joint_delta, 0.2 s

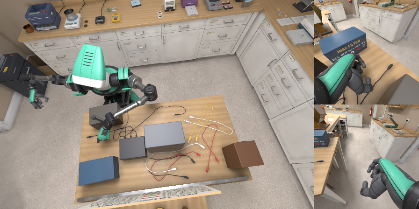R joints 143 129 -61 132 111 -99 47, 281 -414 174, 25 41 -88, 87 -49 1, 17, tips 17 25 106, 17 69 107, 6 44 74, -10 40 66, -22 39 60. L joints 131 44 -95 106 101 -54 58, 548 -4 93, -22 -45 -86, -95 30 8, 19, tips 16 -23 107, 17 -71 108, 6 -43 74, -10 -40 66, -21 -39 59. Torso joints 104. Base. Camera 835 443 1110, -43 0 -90, 11 99 -5

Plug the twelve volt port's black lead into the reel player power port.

R513581478496471500437499t501500499m500500500r500500500l500500500 L451428515455508532421499t500500500m500500500r500500500l500500500 B500500500
